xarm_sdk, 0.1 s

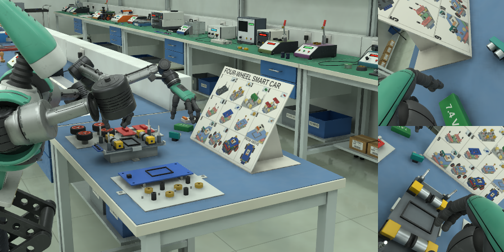R 389 93 123, 0 -1 -100, 97 23 0, 37, tips 15 21 125, 24 73 125, 7 73 125, -10 41 61, -21 39 56. L 667 413 44, 0 0 -100, -70 71 0, 94, tips 15 9 124, 24 -98 127, 7 -102 125, -10 -40 66, -21 -39 60. Base. Camera 335 -1601 583, 17 95 -27, 98 -18 -1
right.set_servo_cartesian([388.5, 92.7, 122.6, -179.9, 0.6, 103.3])
right.set_gripper_position(328)
right.move_thumb(15.0, 20.6, 124.6)
right.move_index(23.6, 72.5, 125.2)
right.move_middle(6.7, 72.8, 125.2)
right.move_ring(-10.3, 41.2, 61.4)
right.move_little(-21.5, 38.9, 55.8)
left.set_servo_cartesian([667.1, 413.5, 44.5, -179.9, 0.2, -135.4])
left.set_gripper_position(833)
left.move_thumb(14.8, 8.7, 124.1)
left.move_index(23.7, -98.4, 126.5)
left.move_middle(6.7, -102.3, 124.9)
left.move_ring(-10.1, -40.4, 66.0)
left.move_little(-21.5, -38.8, 59.8)
base.move(0.0, 0.0, 0.0)

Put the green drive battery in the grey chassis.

right.set_servo_cartesian([397.5, 55.8, 135.2, -179.9, 0.6, 112.8])
right.set_gripper_position(327)
right.move_thumb(14.7, 21.0, 124.8)
right.move_index(23.6, 72.7, 125.2)
right.move_middle(6.0, 73.1, 125.2)
right.move_ring(-10.3, 40.8, 62.7)
right.move_little(-21.2, 39.6, 57.9)
left.set_servo_cartesian([666.6, 413.1, 43.7, -179.9, 0.2, -135.3])
left.move_thumb(14.9, 8.7, 124.1)
left.move_index(24.1, -102.7, 125.1)
left.move_middle(6.6, -101.8, 125.8)
left.move_ring(-10.1, -40.4, 65.3)
left.move_little(-21.2, -39.5, 59.4)
